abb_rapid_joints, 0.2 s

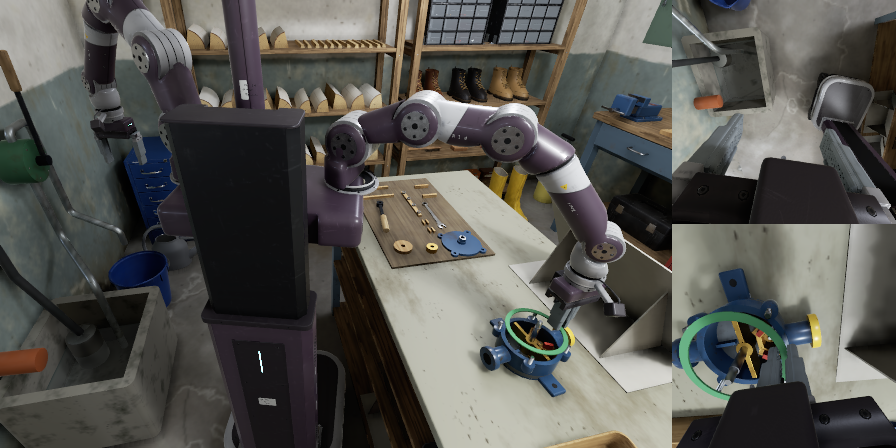R joints 112 65 13 59 0 43 -134, -131 -671 98, 0 0 -100, 38 -93 0, 9. L joints 60 13 28 102 0 37 -60, 237 498 263, 0 0 -100, 0 -100 0, 94. Torso joints 805. Base. Camera -704 -206 716, 82 6 -56, 8 -100 2
T_ROB_R: MoveAbsJ [111.5,64.8,12.9,59.1,-0.1,43.0,-133.6], vmax, fine, tool0;
T_ROB_R: g_MoveTo 9.3;
T_ROB_L: MoveAbsJ [60.1,13.1,27.7,101.9,0.0,37.4,-60.1], vmax, fine, tool0;
T_ROB_L: g_MoveTo 94.0;
Set_torso [805.0];
Set_base [0.0,0.0,0.0];

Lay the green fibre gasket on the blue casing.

T_ROB_R: MoveAbsJ [111.6,65.8,13.0,58.5,-0.2,42.6,-133.6], vmax, fine, tool0;
T_ROB_R: g_MoveTo 6.9;
Set_base [0.1,0.0,0.0];
